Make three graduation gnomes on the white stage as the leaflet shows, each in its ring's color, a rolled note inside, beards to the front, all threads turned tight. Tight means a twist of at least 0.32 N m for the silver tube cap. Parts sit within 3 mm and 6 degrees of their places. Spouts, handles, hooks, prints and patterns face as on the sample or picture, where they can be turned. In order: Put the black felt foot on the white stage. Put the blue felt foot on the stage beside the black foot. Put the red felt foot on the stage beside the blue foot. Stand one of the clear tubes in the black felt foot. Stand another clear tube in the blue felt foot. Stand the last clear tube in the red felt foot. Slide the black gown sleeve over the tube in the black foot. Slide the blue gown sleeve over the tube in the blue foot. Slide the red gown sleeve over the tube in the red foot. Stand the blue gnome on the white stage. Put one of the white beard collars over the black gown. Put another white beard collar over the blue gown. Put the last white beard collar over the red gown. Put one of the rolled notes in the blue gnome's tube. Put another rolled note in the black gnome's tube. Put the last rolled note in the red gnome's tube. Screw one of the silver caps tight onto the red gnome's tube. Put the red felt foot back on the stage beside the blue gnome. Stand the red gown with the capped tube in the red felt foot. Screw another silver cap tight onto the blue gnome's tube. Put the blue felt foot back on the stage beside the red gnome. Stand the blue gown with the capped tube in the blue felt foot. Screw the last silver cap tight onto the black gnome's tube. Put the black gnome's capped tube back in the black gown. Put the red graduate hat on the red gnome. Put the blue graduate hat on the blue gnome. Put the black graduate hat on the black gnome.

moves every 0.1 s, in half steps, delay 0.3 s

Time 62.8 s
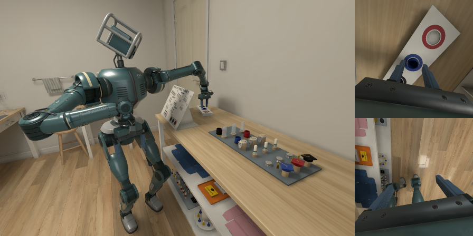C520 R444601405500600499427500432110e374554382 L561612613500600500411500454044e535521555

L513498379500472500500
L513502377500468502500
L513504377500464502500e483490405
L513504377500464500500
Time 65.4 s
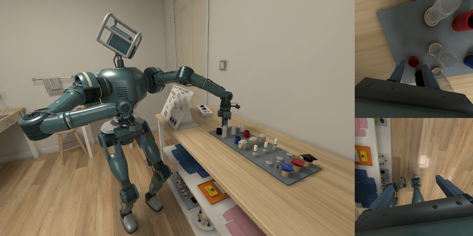C520 R444601405500600499427500432110e374554382 L574616493500600500495500400044e511525476

L500520500
L500512500
Le505496505
hold
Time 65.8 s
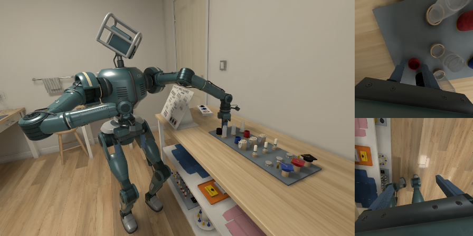C520 R444601405500600499427500432110e374554382 L574619493500600500495500400044e511527476

L500498500500500500482
hold
L500500498
hold
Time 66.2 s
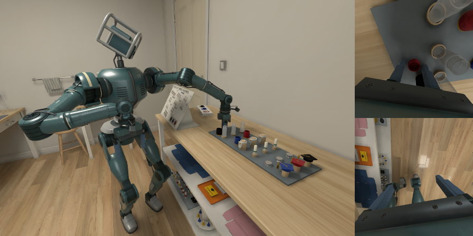C520 R444601405500600499427500432110e374554382 L574621493500600500495500400044e512527476

hold
hold
hold
hold
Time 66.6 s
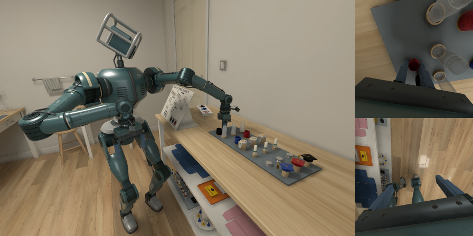C520 R444601405500600499427500432110e374554382 L574620493500600500495500400028e512527476

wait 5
L499480510
L497460524
L494450558
L491458592
L488468613e527462536
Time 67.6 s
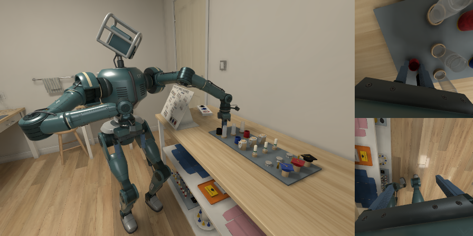C520 R444601405500600499427500432110e374554382 L574618494500600500495500400027e512527476

L485478621e534464545
L484484625
L484488625500500498500
L485488623501500496500
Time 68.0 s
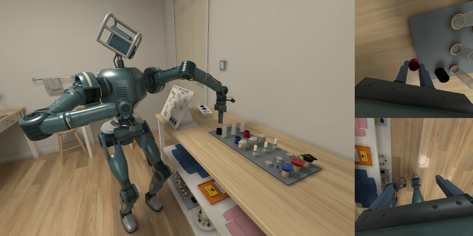C520 R444601405500600499427500432110e374554382 L572609514500600500495500400027e514519481

L485488623501500494500e537478566
L486488625501500494500e538480574
L486488625501500492500e535484580
L487488623501500492500e533490583
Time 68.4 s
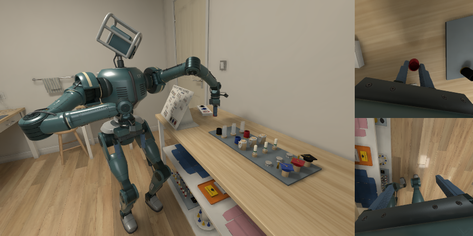C520 R444601405500600499427500432110e374554382 L568606541502600499495500400027e523514492

L485488623501500492500e528490589
L485492623499500492500
L485500617499500492500
L488516599501500492500
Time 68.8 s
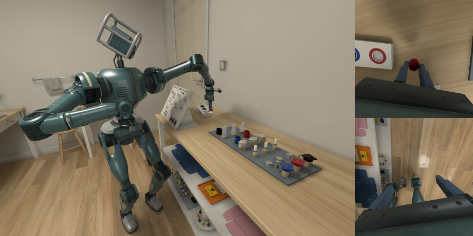C520 R444601405500600499427500432110e374554382 L565604567507600499495500400027e530510509

L491530576501500494500
L496536542501500496500
L498534516
L500522502502500498500
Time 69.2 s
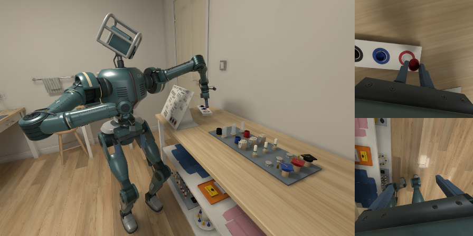C520 R444601405500600499427500432110e374554382 L563605591513599499495499400027e535511529

hold
hold
hold
hold
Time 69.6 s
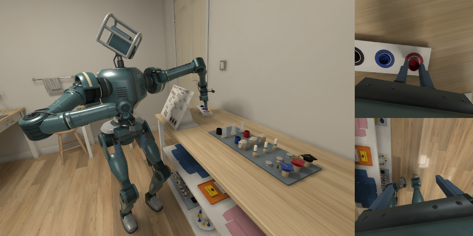C520 R444601405500600499427500432110e374554382 L562611594515599499495500400027e537515536

L502508498
L502514498
L502518498
L502516498
L500512500
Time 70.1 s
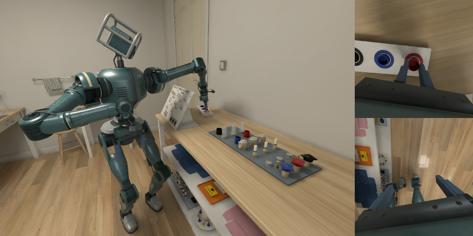C520 R444601405500600499427500432110e374554382 L563612594515599499495500400027e537515536

L498508500
L496506499
L496504501
L498504502499500506500
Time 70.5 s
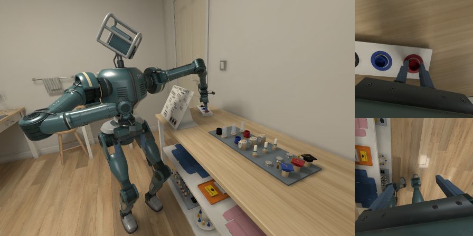C520 R444601405500600499427500432110e374554382 L563615594515599500495500400027e537517536

L500504500500500514500
L502504500501498520500
L502504500501498520500
L500502500500500514500
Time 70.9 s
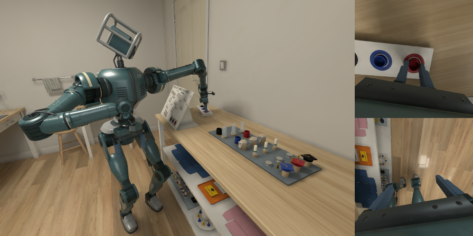C520 R444601405500600499427500432110e374554382 L562616594512599499495500400027e537518537

L500500500501500504518
L500500500500500500500e499494504
hold
hold
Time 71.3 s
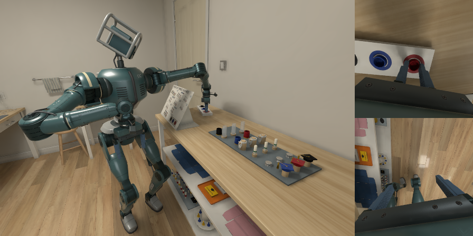C520 R444601405500600499427500432110e374554382 L562617594500600500495500400027e538523535

hold
hold
L501480496500500500494
L504458486
L514448458500504500500
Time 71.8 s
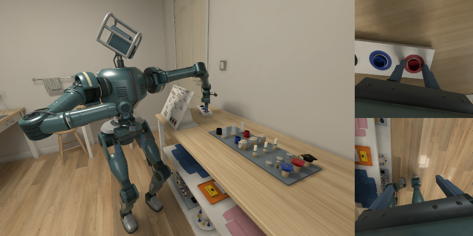C520 R444601405500600499427500432110e374554382 L562617594500600500496500400045e538522536

L525452427500506500500
L532464402500506500500e481470421
L534474390500508500500
L535482384500510500500
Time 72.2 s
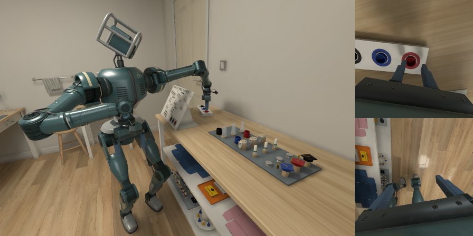C520 R444601405500600499427500432110e374554382 L564610590500600500494500400039e537519530

L531486381500510502500
L527486381500510500500e468492425
L521486380500510500500e463488430
L515486379498510500500
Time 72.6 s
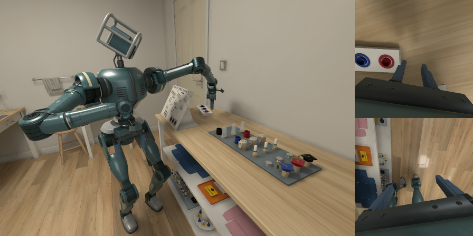C520 R444601405500600499427500432110e374554382 L570604567500600500489500401039e533514513

L511488378498512500500
L505486378500512500500
L501486377500512500500
L497486378500510500500e451496447
